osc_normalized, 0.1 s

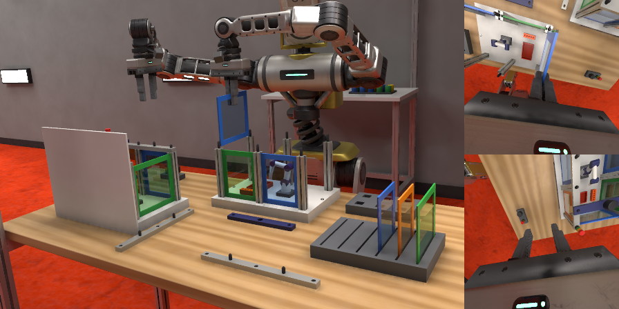R 380 -401 315, 0 0 -100, 100 -9 0, 39. L 352 -107 297, 0 0 -100, -7 -100 0, 2. Base. Camera 1548 579 477, -84 -49 -24, -49 87 -7

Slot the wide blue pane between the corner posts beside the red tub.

[0.000, 0.000, 0.000, 0.000, 0.000, 0.000, 0.29, 0.000, 0.000, -0.015, 0.000, 0.000, 0.000, 1.00, 0.000, 0.000, 0.000]
